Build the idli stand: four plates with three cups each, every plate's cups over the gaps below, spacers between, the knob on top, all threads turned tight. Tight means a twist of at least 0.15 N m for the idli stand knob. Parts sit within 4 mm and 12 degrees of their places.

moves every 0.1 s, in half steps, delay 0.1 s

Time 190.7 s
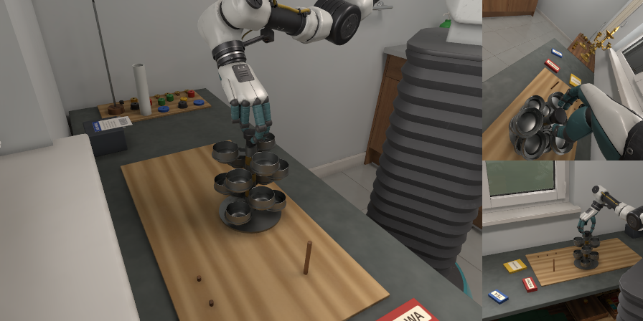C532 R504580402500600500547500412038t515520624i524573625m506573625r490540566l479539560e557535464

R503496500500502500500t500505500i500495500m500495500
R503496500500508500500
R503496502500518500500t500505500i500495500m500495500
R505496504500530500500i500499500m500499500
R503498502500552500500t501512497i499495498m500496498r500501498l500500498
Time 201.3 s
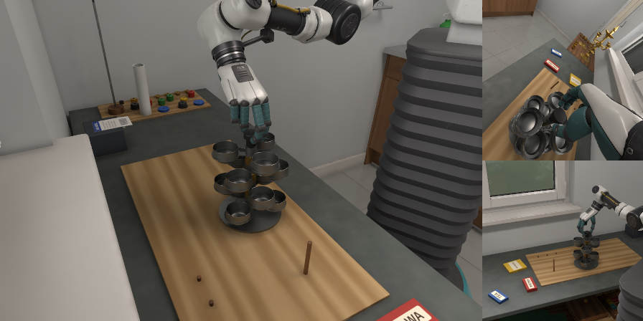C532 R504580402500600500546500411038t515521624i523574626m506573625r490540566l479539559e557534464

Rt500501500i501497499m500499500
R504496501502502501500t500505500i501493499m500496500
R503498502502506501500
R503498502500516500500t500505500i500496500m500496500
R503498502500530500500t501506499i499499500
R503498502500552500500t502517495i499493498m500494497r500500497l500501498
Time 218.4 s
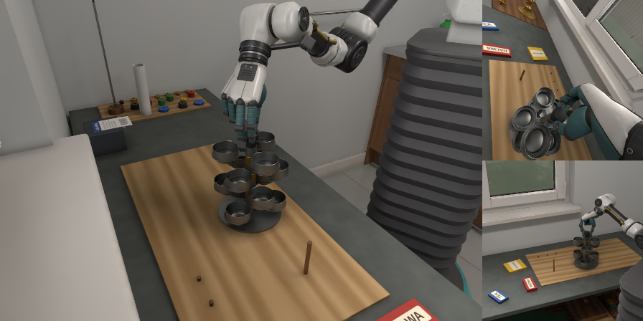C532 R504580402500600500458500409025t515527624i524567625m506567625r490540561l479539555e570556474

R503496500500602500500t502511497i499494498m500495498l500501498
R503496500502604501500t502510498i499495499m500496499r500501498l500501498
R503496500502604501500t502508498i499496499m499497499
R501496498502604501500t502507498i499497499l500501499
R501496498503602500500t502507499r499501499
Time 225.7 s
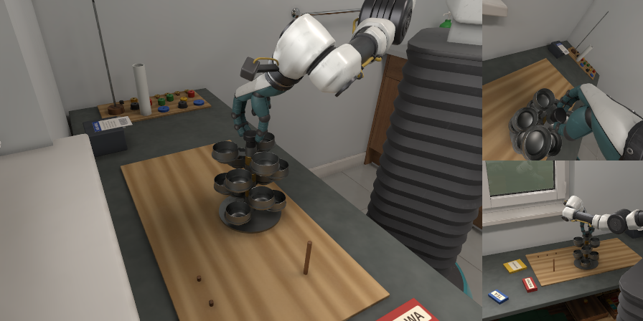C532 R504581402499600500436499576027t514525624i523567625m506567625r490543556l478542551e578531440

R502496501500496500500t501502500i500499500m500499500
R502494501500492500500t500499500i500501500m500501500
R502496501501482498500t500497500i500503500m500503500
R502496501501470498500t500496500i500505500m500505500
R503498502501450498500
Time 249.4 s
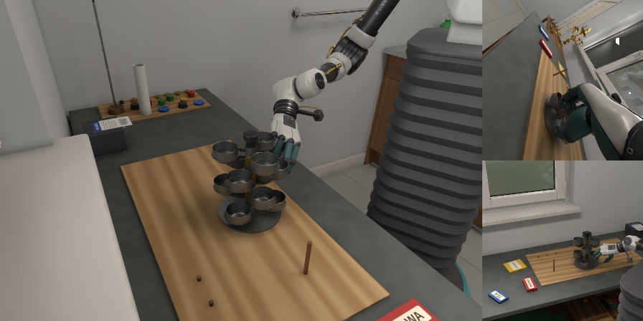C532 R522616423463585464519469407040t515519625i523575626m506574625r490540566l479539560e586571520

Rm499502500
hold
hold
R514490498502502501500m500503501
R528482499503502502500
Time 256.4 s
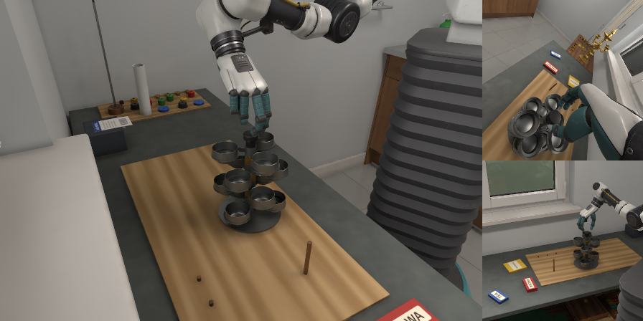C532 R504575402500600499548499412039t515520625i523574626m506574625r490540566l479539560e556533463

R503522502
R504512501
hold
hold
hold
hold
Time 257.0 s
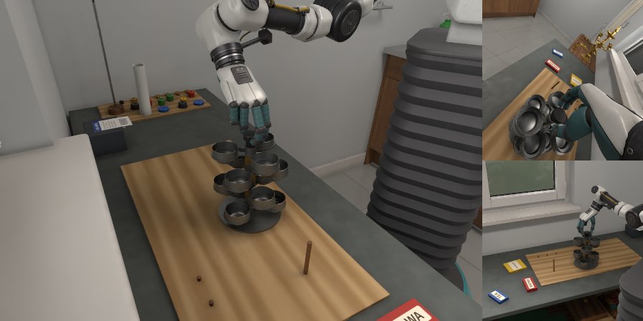C532 R504580402500600500548500412039t515520625i523574626m506574625r490540566l479539560e557533463

R505496504
hold
R505496504
hold
hold
hold
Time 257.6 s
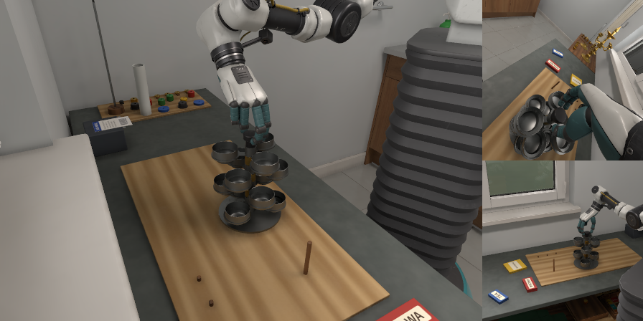C532 R504580402500600500548500412039t515520625i523574626m506574625r490540566l479539560e557533463

R503482502
R505470504
R508464509496500505500
R513466512497500508500
R518466516494498511500
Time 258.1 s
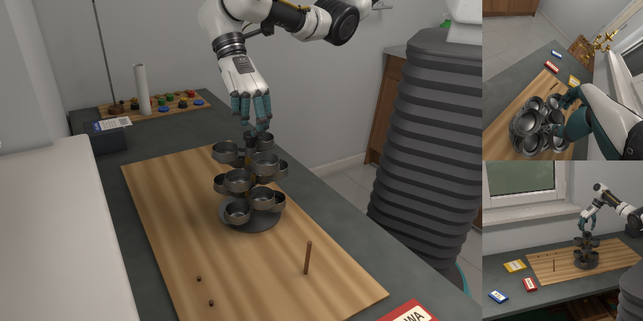C532 R504575403498600498548500412039t515520625i523574626m506574625r490540566l479539560e557535465

R521468516492498514500
R522476517490500517500
R525480516487500518500
R527486518488500516500
R528492516488500516500
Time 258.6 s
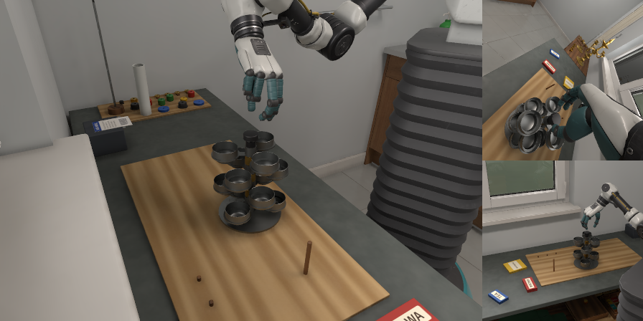C532 R509569407484598490549499413039t515520625i523574626m506574625r490540566l479539560e559547477

R528498516487502518500
R530502517487502518500
R530510520487500518500
R530518520486500519500
R528522519487502518500
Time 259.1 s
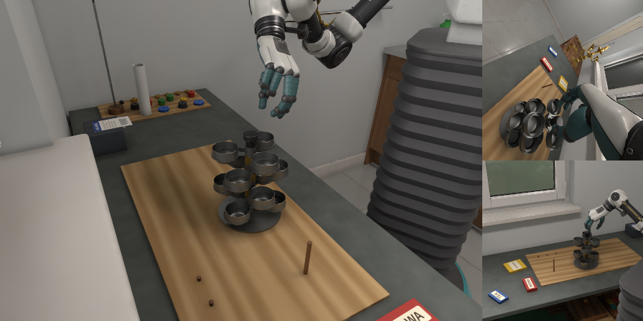C532 R515570411468592479548497413039t515520625i523574626m506574625r490540566l479539560e564557493

R525524516488502516500
R526532515488500516500
R526538515487500518500
R524538515488502516500
R519538514489502514500
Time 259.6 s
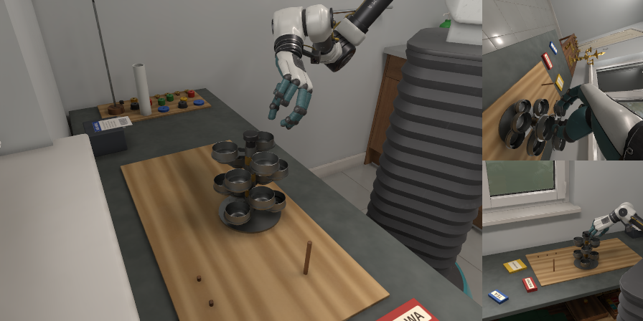C532 R521579415454583469548494413039t515520625i523574626m506574625r490540566l479539560e572564509

R519544512489500514500
R519552512489500514500
R517552510490502513500
R513548510493502512500
R511550508493500512500
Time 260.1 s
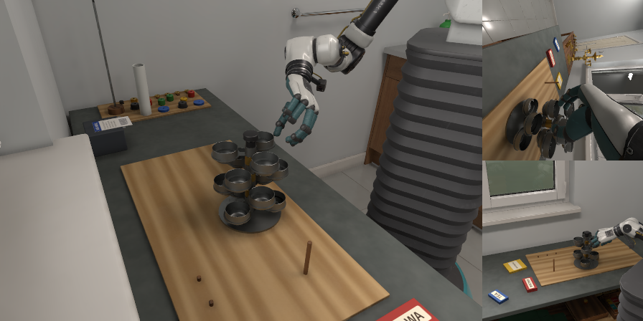C532 R525591418444574462548491413039t515520625i523574626m506574625r490540566l479539560e584570519

R511554508493500512500
R508556509493500510500
R505552506494500508500
R501544506497502508500
R500538503498502506500
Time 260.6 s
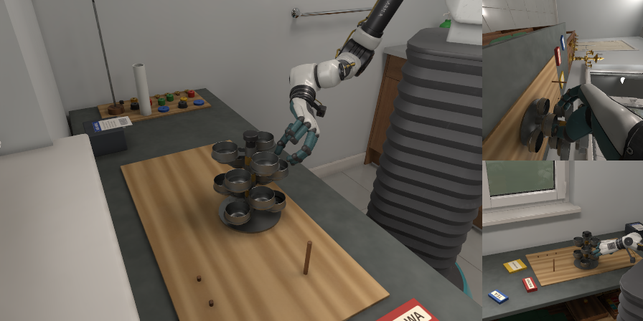C532 R526605421437566458549491413039t515520625i523574626m506574625r490540566l479539560e593573522

R496532499
R488524496499500502500
R482514491
R478508489
R484502491
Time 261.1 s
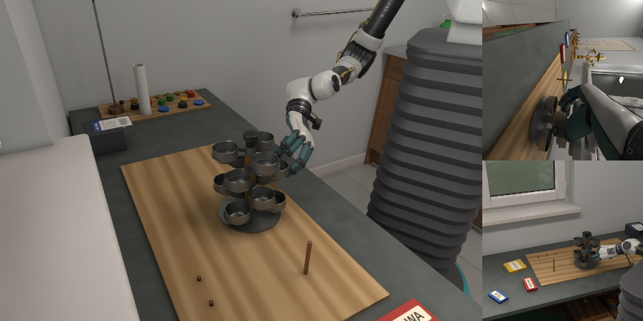C532 R523613420435564458548491413039t515520625i523574626m506574625r490540566l479539560e594574520

R489500494
R494498498
R494498501
R496496502
R494496501
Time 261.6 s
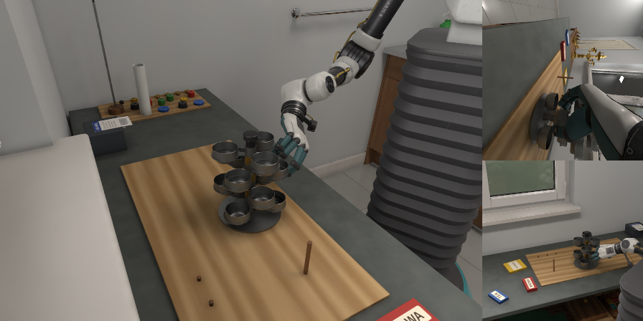C532 R520613419436564458548491413039t515520625i523574626m506574625r490540566l479539560e591573518

R496496499
R496498499
hold
hold
R503496500
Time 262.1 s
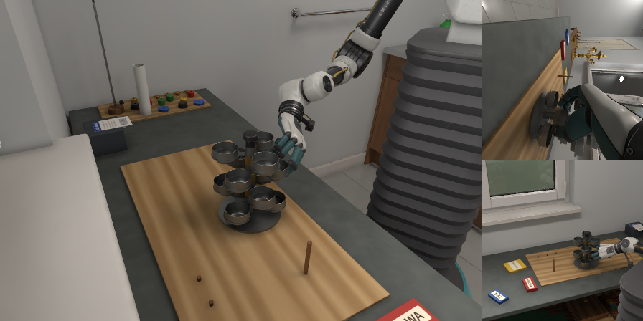C532 R519613420436564458548491413039t515520625i523574626m506574625r490540566l479539560e590573518

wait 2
R512496497
R524496498
R530492503
R530486510
R524480508
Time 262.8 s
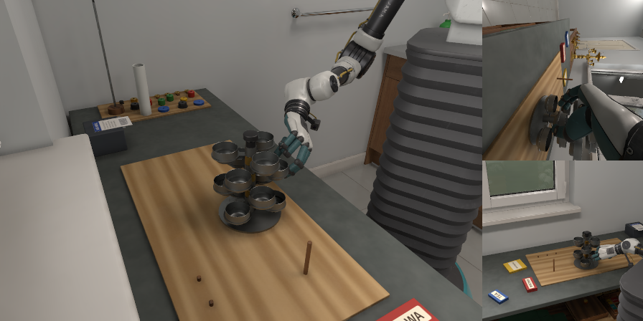C532 R523612420436564458548491413039t515520625i523574626m506574625r490540566l479539560e593574519

R518474503501500498500
R510460497502498497500
R502448494504498495500
R499446492505500494500
R499446492504500491500
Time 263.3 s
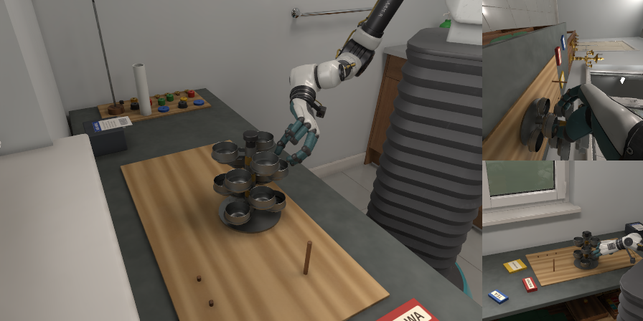C532 R526603420438566458549491413039t515520625i523574626m506574625r490540566l479539560e593573522

R497442490506500489500
R494438488508500489500
R491442488508500489500
R490448487510498487500
R488448486511498486500
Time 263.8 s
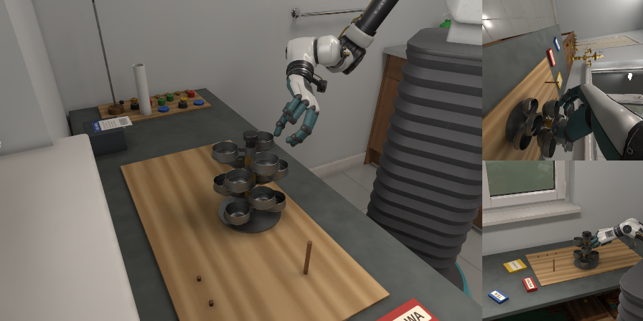C532 R525589418445575463548492412039t515520625i523574626m506574625r490540566l479539560e584570519

R484442485509498484500
R484448485509498484500
R484454485511500486500
R482458484514500485500
R479458482512498484500
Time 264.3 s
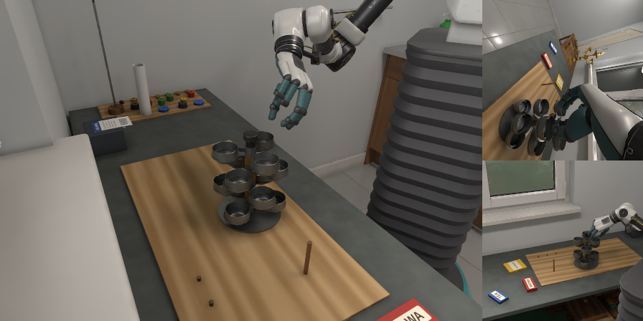C532 R520577415456585470548494412039t515520625i523574626m506574625r490540566l479539560e573564510

R477462480513498482500
R476468482513498482500
R478474483513498482500
R479478484512500484500
R478484483513500482500
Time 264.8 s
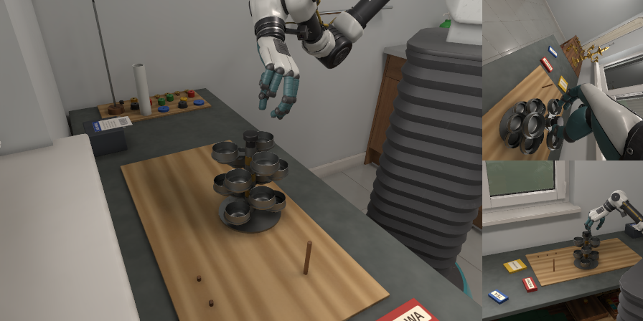C532 R514570411471594480549497413039t515520625i523574626m506574625r490540566l479539560e564557494

R474490481514500481500
R476496479514498481500
R479504482513498482500
R481510486511500486500
R484514488511502486500
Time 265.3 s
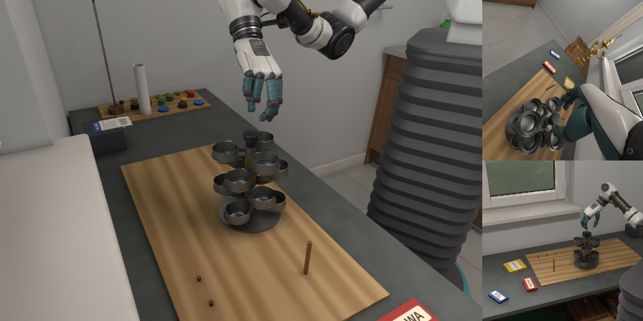C532 R508570406488599492549499413039t515520625i523574626m506574625r490540566l479539560e559546476

R487518488510500487500
R490520487506500489500
R491520488504500491500
R494520491505502494500
R499522494
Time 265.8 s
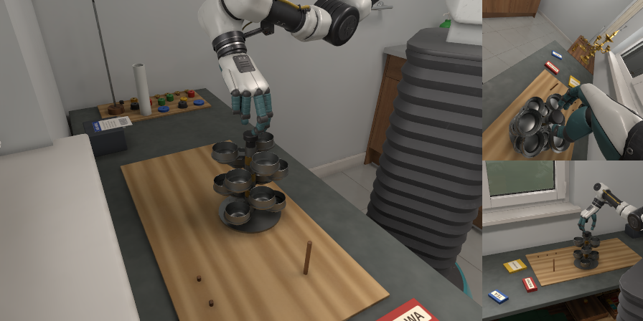C532 R504576403500600499549499413039t515520625i523574626m506574625r490540566l479539560e557536466

R504522498
R504512501
hold
hold
R503496502500502500500t500506500i500494500m500494500
R504498501500506500500m500490501
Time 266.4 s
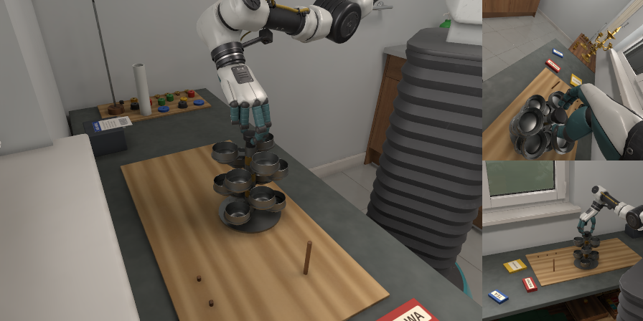C532 R504580402500600500548500412039t515520625i523574626m506574625r490540566l479539560e557534463

R504496501500514500500t500506500i500494500m500495500
R504496501500524500500t500506500i500495500m500499500
R503496502500536500500t501512497i500495499m500495498r500501499l500500499
R503496502500546500500t503521493i499491497m499490496r500500497l501500497
R503498502500550500500t503521493i498490497m499489496
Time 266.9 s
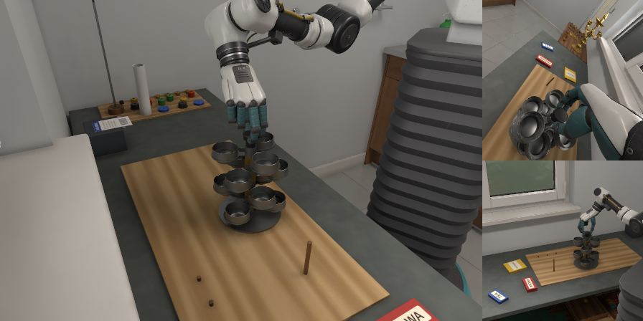C532 R504580402500600500528500404027t514526625i524567626m507568626r490540565l478539559e559541468

R503498500499552502500t503520494i498489497m499488496r500500497l501501497
R503498500499552502500i498488497r500500497l501500497
R503498500500550500500t502520494r500500497l500500498
R503498500500550500500r500500497l500500498
R502500501500552500500
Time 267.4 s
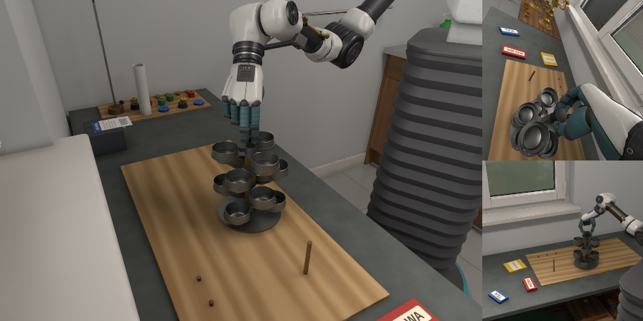C532 R504581402500600500482500402025t515527624i524567625m506567625r490540560l479539555e565552474

R502500501500552500500t503522494r500501498l500501498
R502500501501550498500t503524492i499488496m500488495r500501498l500501498
R502500501503550500500t503526492i498486496m500487495
R502500501502550501500t503525492i498487496r499501499l500501499
R503500502502552501500t503524492m500488495l500501499
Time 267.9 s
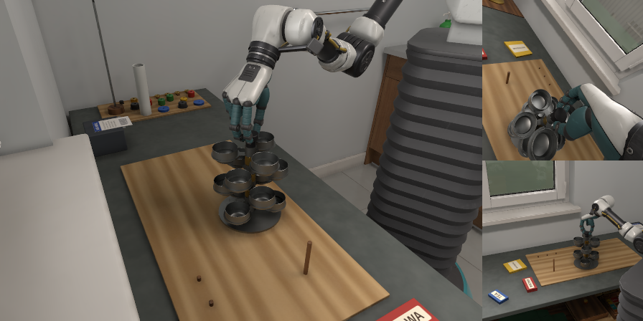C532 R504581402500600500439500420025t515526624i524566625m506566625r490541557l478541552e573558473

R503500502500552500500t503524493i498489497m500489496r500501499
R502500501500552500500t503523493r500501499
R503500502503550500500t504522493m499489496r500502499
R503500502503552500500
R502500501500552500500t504521494i498489497
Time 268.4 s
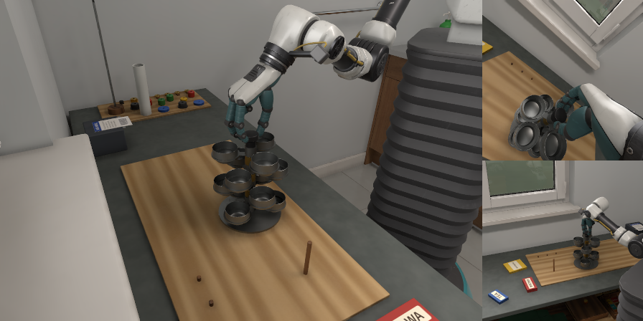C532 R504581402500600500410500456025t514526624i524566625m507567625r490543556l478542551e580559466

R503498502500550500500
R503498502501550498500i498490497
R502500501503552500500
R503500502502552501500
R503498502500552500500
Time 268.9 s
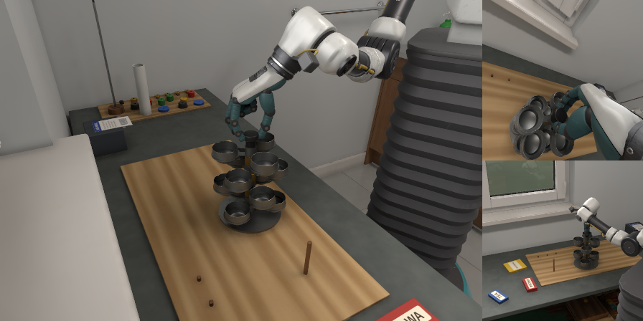C532 R504581402500600500400500502025t513526624i524566625m506567625r490543556l478542551e584556457

R503498502501552498500t506521494
R503498502501552498500
R503498502500552500500
R505498504500552500500t508521494
R505498504500552500500
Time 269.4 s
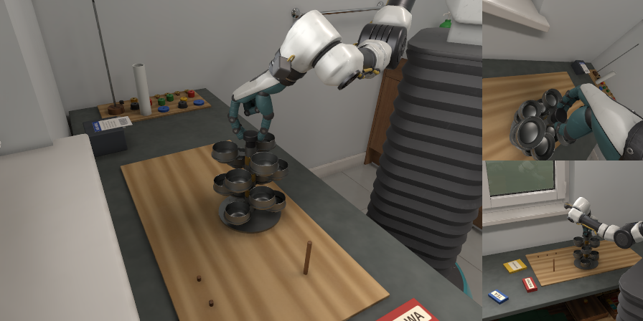C532 R504581402500600500411500546025t512526624i524566625m507567625r490543556l478542551e582547449

R503498502500552500500
R503498502501550498500
R503498502501538498500t510522494
R505498504500522500500
hold
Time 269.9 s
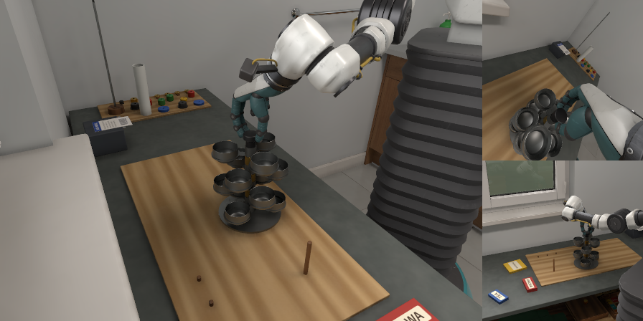C532 R504581402500600501436500577025t511526624i524565625m507567625r490543556l478542551e577531440

R505498504498504499500t512522494
hold
R504498501500502500500
Rt513521494m499490497
hold
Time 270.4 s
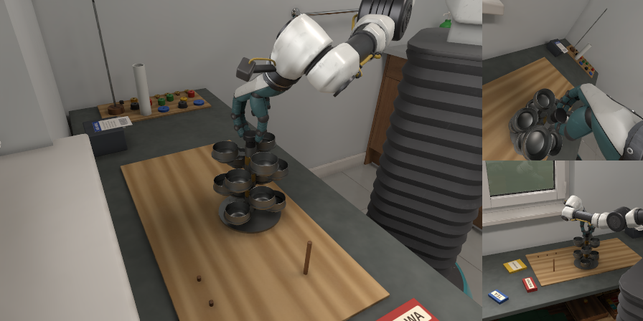C532 R504581402500600500438500578025t511526624i524565625m506566625r490543556l478542551e577529440

Rt510516496i498493498m500492497
R503498502500498500500t503505499i499498499m500498499
R503496502500496500500t500499500i500501500m500501500
R504496501500490500500t500497500i500503500m500503500
R504494501500484500500t500496500i500505500m500505500
R504494501500478500500t502495500i500507500m500506500r500498504l500498504
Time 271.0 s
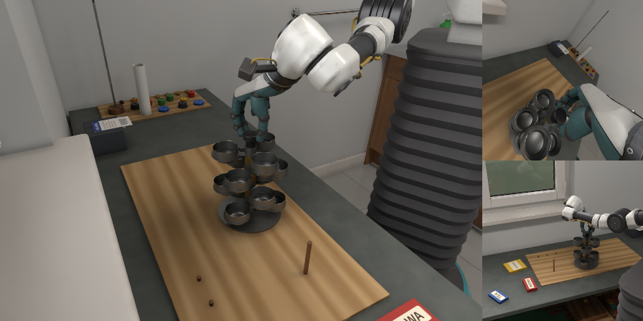C532 R504581402500600500435500576029t511524624i524567625m506568625r490543556l478542551e577531440

R504494501499470502500t503497500i500505500m500504500r500499503l500499503
R504496501499450502500t503499500i500502500r500498506l501498506
R503496500500430500500r500500504
R503496502500432500500r500500504l501499504
R503496502500446500500r500500502
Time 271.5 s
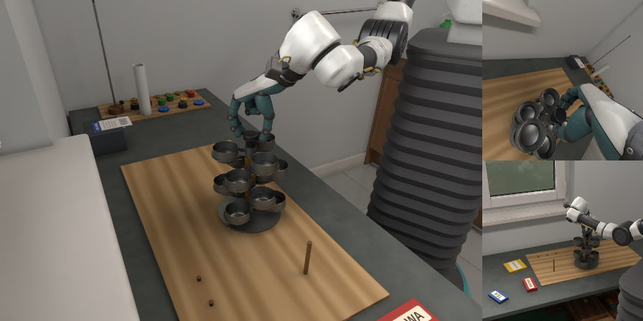C532 R504580402500600500411500546038t514520624i524573625m506573625r490541562l479539557e582546448

R502496501500468500500r500500502l500500502
R501496498499486502500
Rr500500502
R504498501500500500500r500499501
Rt501501500m500499500r500499501
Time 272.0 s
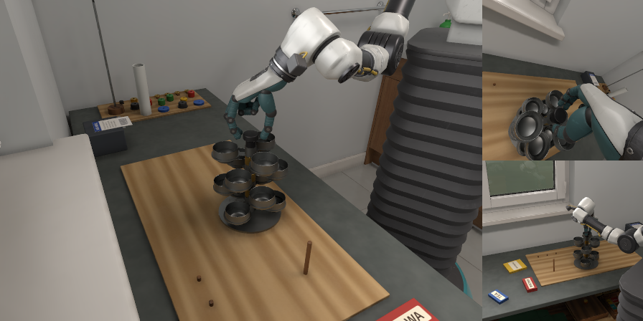C532 R504580402500600500402500520038t514520624i524573625m506573625r490541565l479539560e584552453

R502496501500502500500t501505500i500496500m500495500
R502496501500506500500
R503496500500512500500t500505500i500496500m500495500
R503496500500520500500t500499500i500496500m500495500
R503496500500530500500i500496500
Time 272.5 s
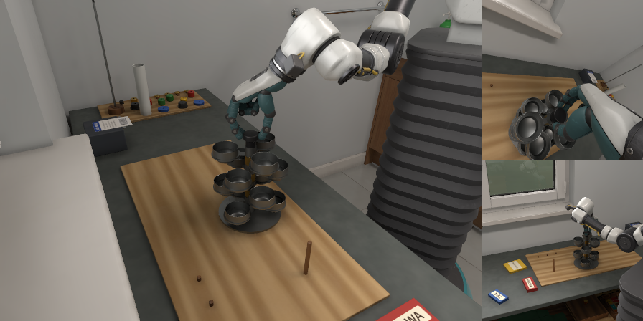C532 R504580402500600500404500527029t515524624i524569625m506568626r490540566l479539560e583551452

R503496500500540500500i500496500m500500499
R504496501500544500500t501515497i499495499m500494497r500500499l500500499
R504496501500546500500t503528492i498490497m499487495r500500497l501500497
R504498501500548500500t504535487i497485495m499483493
R503498502500548500500r500500497l501501497
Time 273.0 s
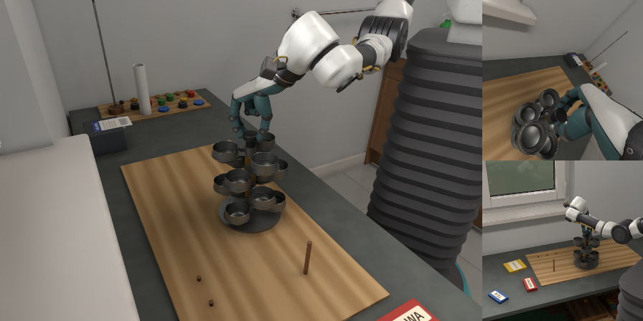C532 R504581402500600500420500560025t512526624i524565625m506567625r490540564l479539558e581542446

R505498504500540500500t508533487i497484494m500481492r500500497l501500497
R506498505501528498500t510531488i498486495r500500497l501500498
R508498506501514498500t512529490i498488496m499483494r500500497l500500498
R506498505500506500500t513525492i498491497m498485495r500500497l500500498
Rt514522494i497493498m498487496l500500498
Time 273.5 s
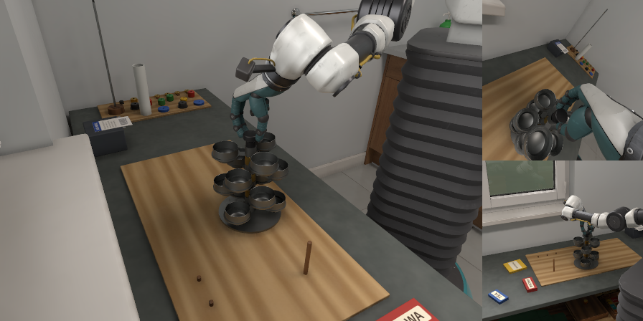C532 R503581402500600500438500578023t508527624i525563624m508567625r490540560l479539554e577529440

Rt514519495i498494498m498488496r500501498l500501498
R506500505t514516496i498495498m498489496
Rt514515496
Rt511513498i498496499m500490497r500501499l500501499
Rt503505499i499498500m500496499l500501500
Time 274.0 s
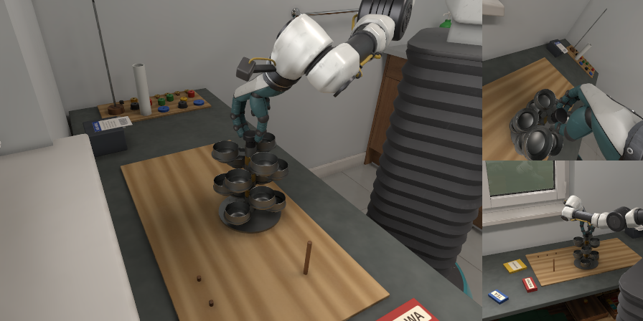C532 R504581402499600500438500578025t512526624i525565625m506567625r491541557l479540552e577529440

Rt498500500i500501500m500501500r500499500l500499500
Rt498498499i500502500m500503500r500499501l500499501
Rt499496500i500504500m500505500
Rt501487500i500514500m500514500r500500502l501499503
Rt503487500i500516500r499501504l501499504
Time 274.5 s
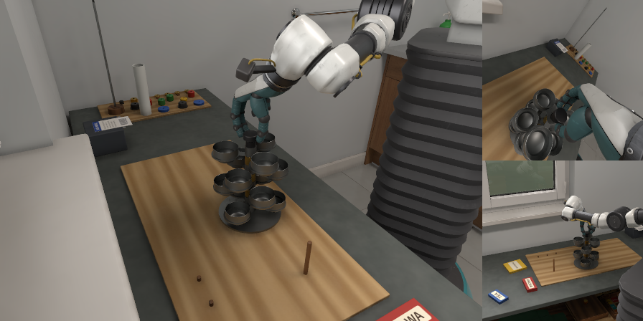C532 R504581402500600500438500579033t510522624i525569625m506572626r491540558l478540552e577529440

Rt504491500i499511500r499500504l500500502
Rt503497500l500501504
Rr500500502l500500504
Rm500499499r500500502
R504494501t501501500r500500502
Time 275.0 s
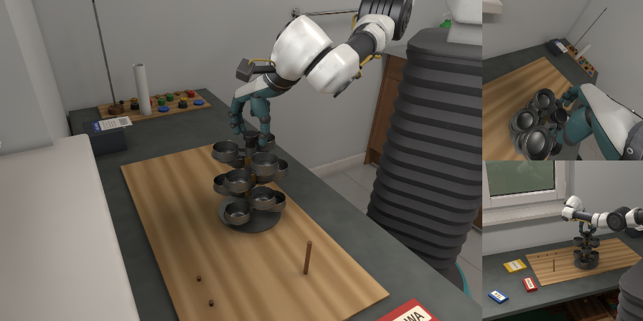C532 R504581402500600500438500579056t514511624i524582625m506583626r490540563l478539558e577529440

Rr500500502
Rr500500502
R503494502
R503482502
R503468502
R503450502
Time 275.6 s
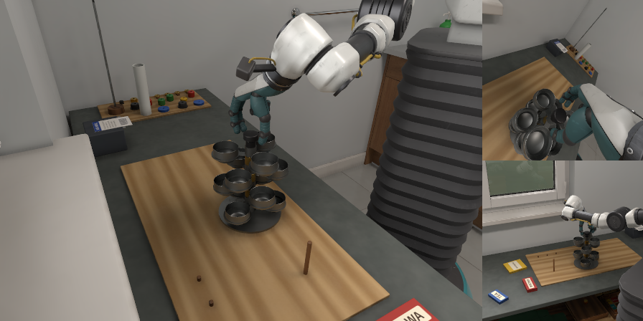C532 R504580402500600500438500579055t515512624i524582625m506581625r490540566l478539559e577529440

R504440501
R504434501
R504438501
R503450502
R503462502
